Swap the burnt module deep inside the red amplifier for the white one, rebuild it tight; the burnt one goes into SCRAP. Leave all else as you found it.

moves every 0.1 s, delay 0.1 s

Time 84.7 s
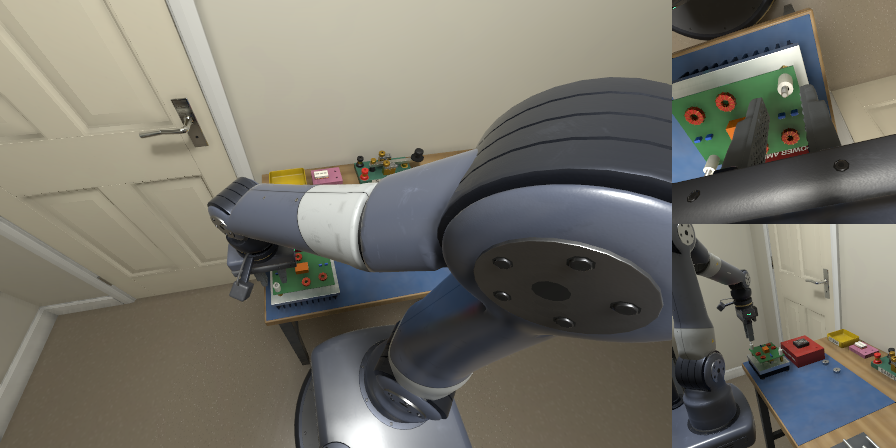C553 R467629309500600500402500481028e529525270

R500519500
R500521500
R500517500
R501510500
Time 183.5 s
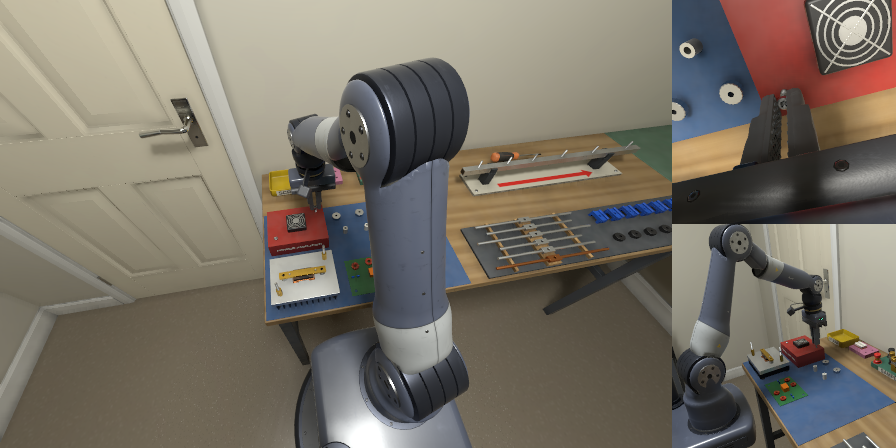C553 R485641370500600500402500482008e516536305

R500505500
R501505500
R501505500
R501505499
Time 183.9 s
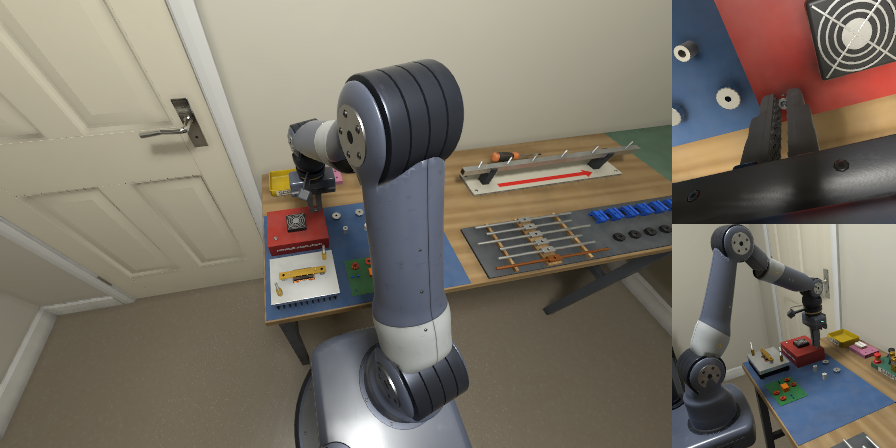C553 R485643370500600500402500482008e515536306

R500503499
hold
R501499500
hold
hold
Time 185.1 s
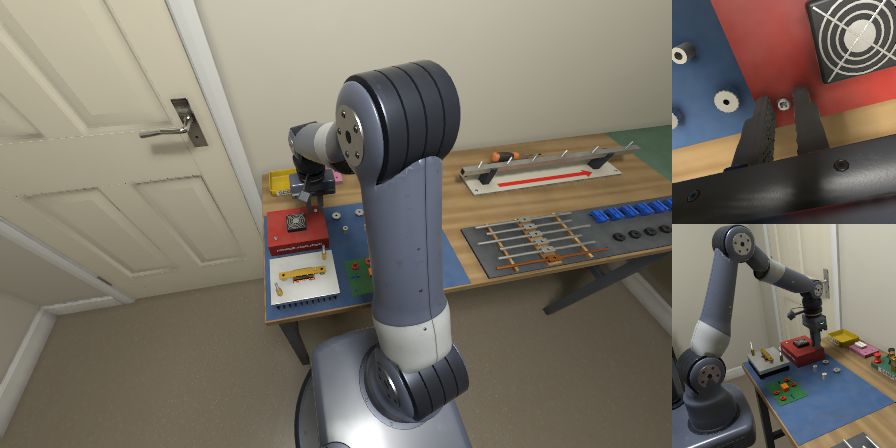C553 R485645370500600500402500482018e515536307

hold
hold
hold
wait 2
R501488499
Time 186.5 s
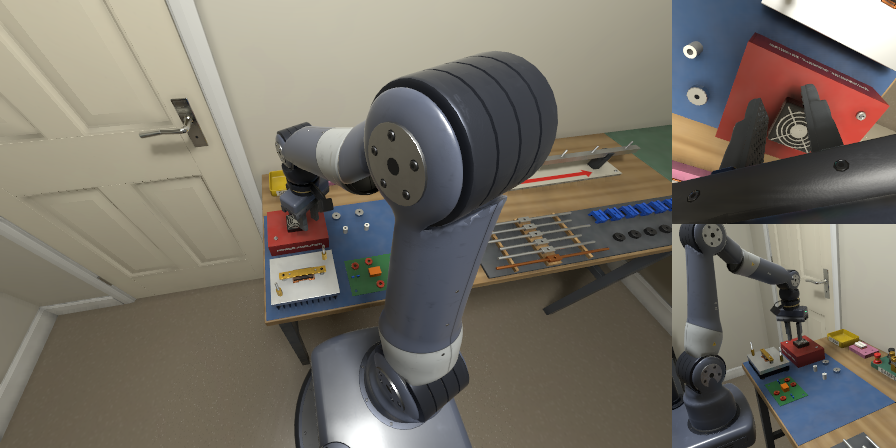C553 R483633347500600500444500417030e521529289

R495504449499464500500
R496508455499462500500
R496511461499462500500
R498511474499472500500
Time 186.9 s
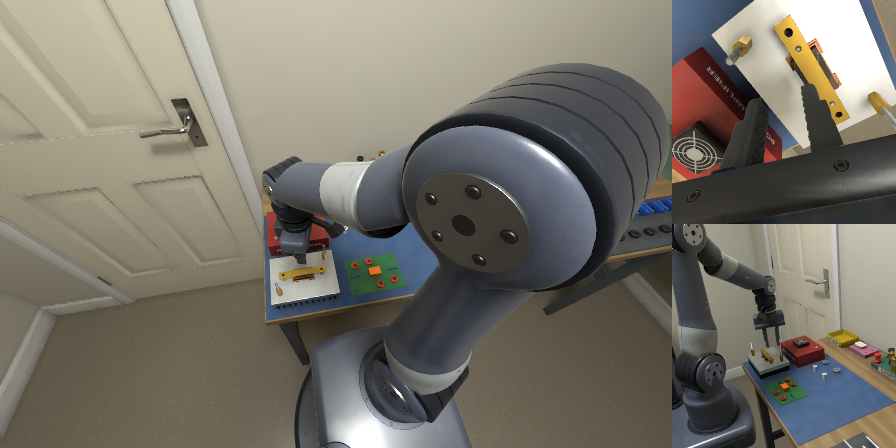C553 R480636326500600500497500400030e526526276

R499509486500484500500
R500505495500493500500
hold
hold
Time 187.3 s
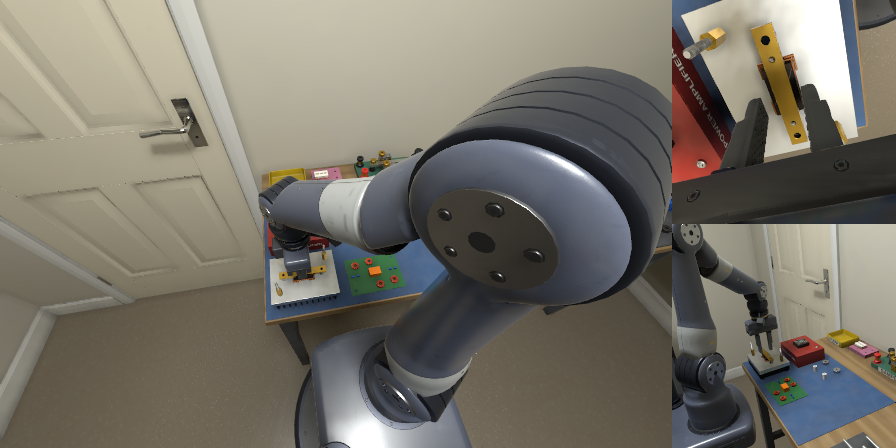C553 R480639321500600500519500402030e526526274

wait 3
R500500501
hold
R501500501
hold
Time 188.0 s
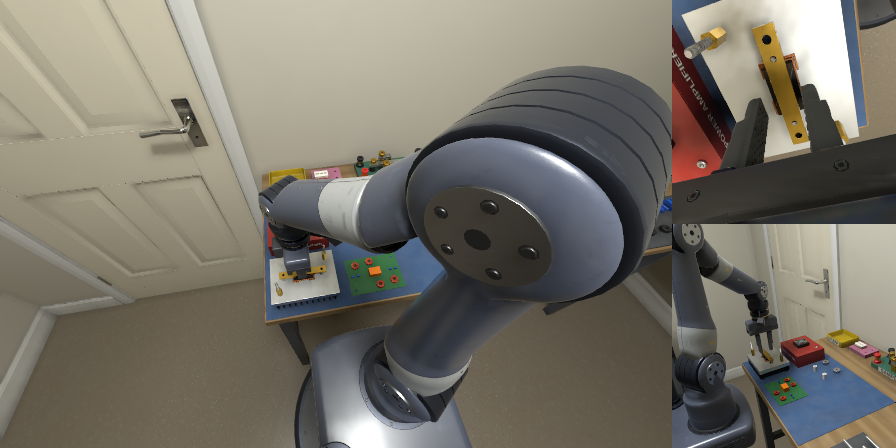C553 R480639321500600500519500402030e526526275

hold
R500508499
R500515499
R501512500
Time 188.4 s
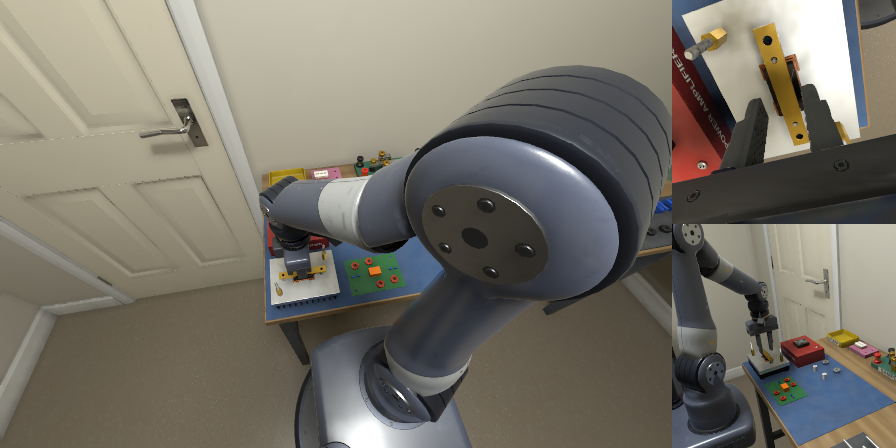C553 R480640321500600500519500402030e525526276

R501504500
hold
hold
R501500500500500501478
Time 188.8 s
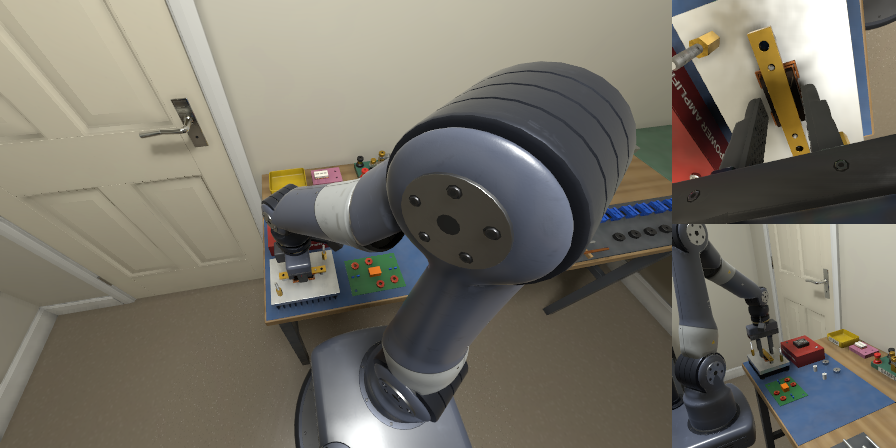C553 R480644321500600500519500402030e524526277

hold
hold
R500499500
hold
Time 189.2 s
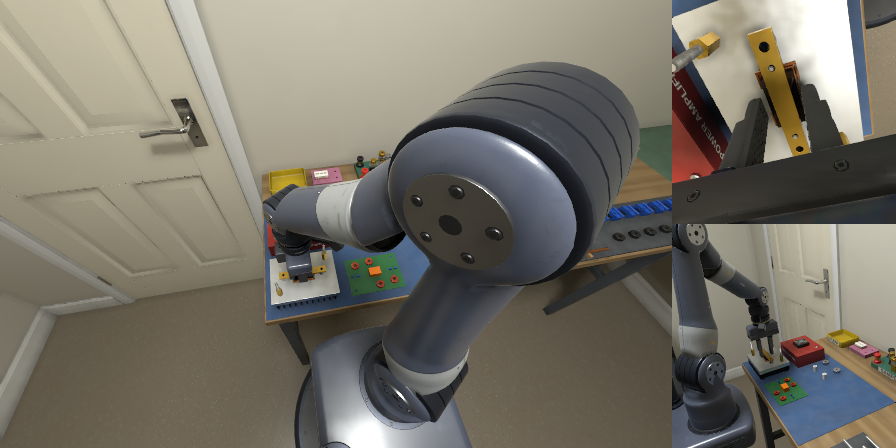C553 R480644321500600500519500402029e524526277

hold
hold
hold
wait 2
R501488500
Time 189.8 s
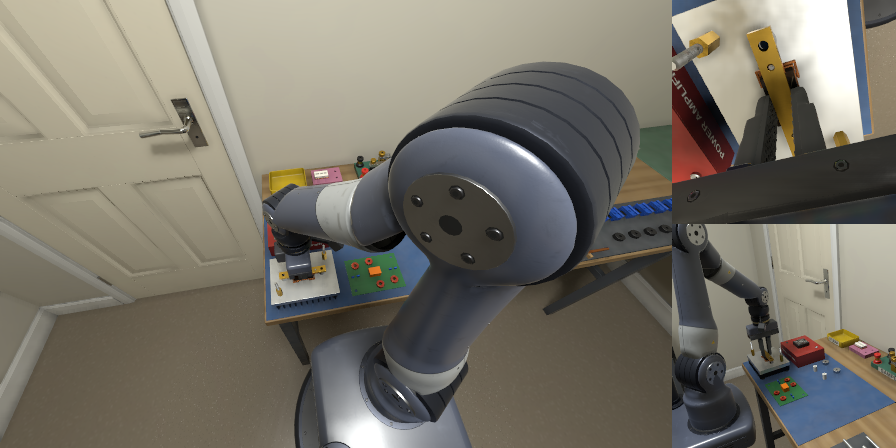C553 R480643321500600500519500402015e524526277

R502476501
R509468507
R518468514
R528474522
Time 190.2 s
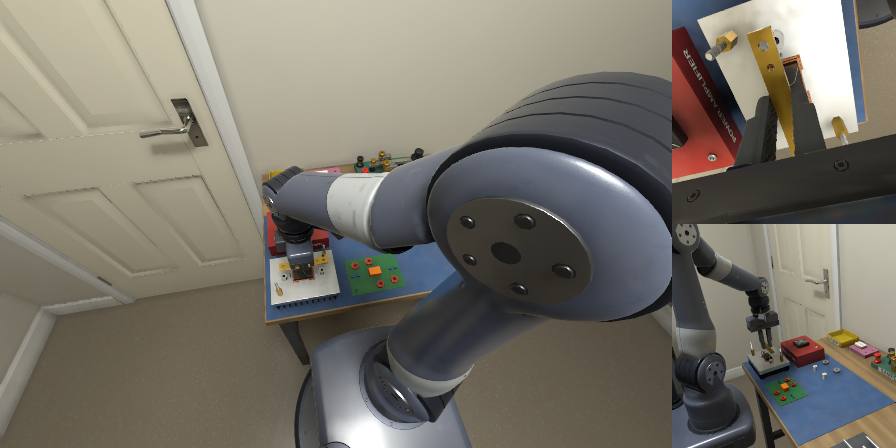C553 R482633323499600500519500402015e529525273

R534483528500500499500
R538494532
R539502533
R538511532
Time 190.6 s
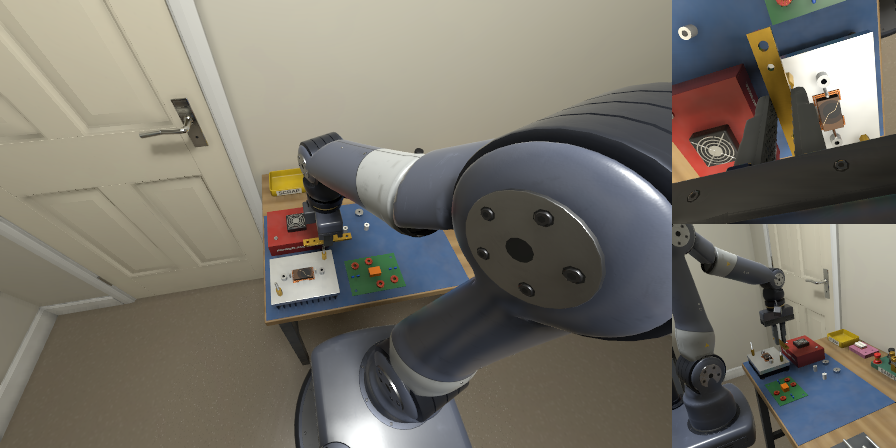C553 R495627334499600500519500402015e532525271

R537518531
R533527528
R528534523
R520541517500499499500
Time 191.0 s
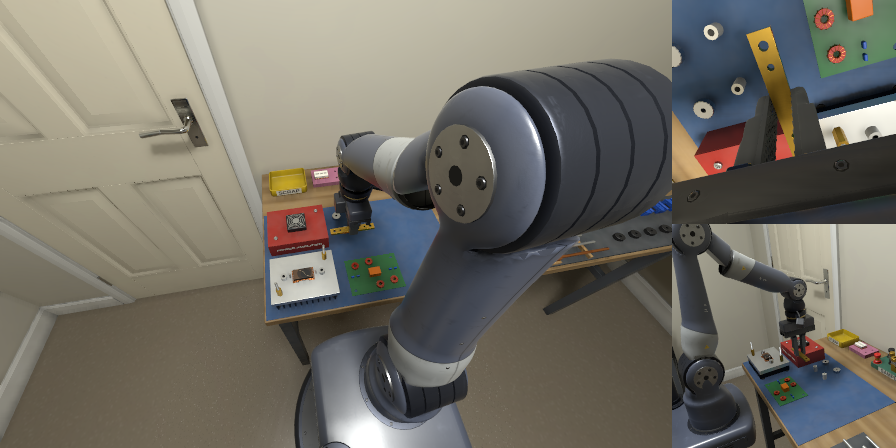C553 R512637348499600500519500402015e530526281

R512543510
R506537505
R502527501
R500517499
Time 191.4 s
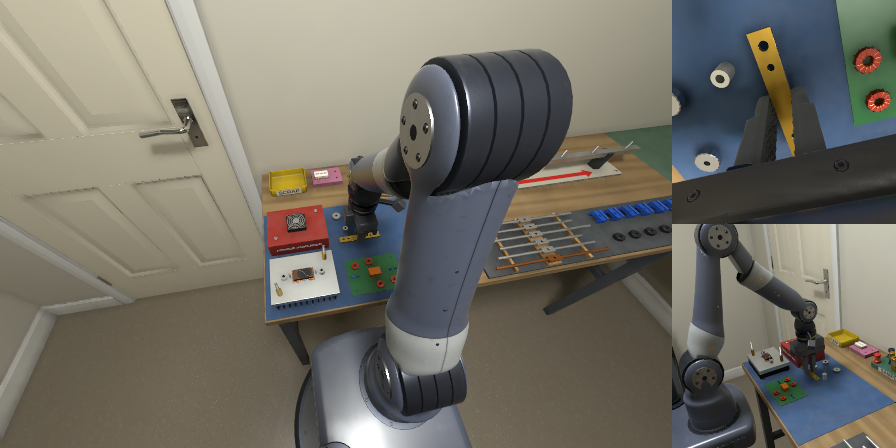C553 R516653352500600499519499402015e528530296

R500510499
R500505499
hold
hold
R500500500
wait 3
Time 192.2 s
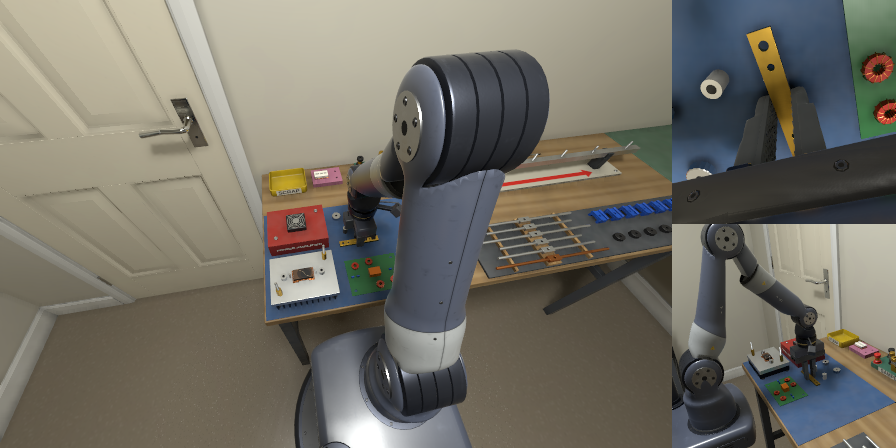C553 R516657352500600500519500402015e527532300

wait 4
R501500500500500500511
hold
hold
R500499499
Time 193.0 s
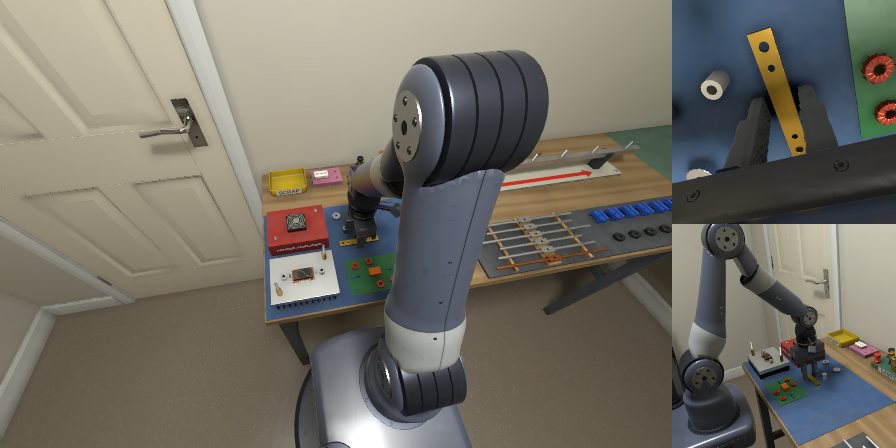C553 R516657352500600500519500402026e527532300

hold
hold
R500498500
R500490500
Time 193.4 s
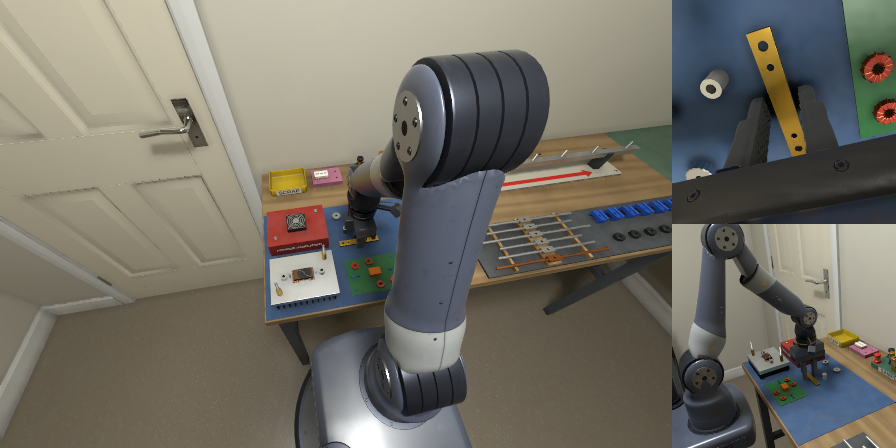C553 R516657352500600500519500402026e527532300

R500479499500500501514
R496466495
R490459490500500500500
R481461483
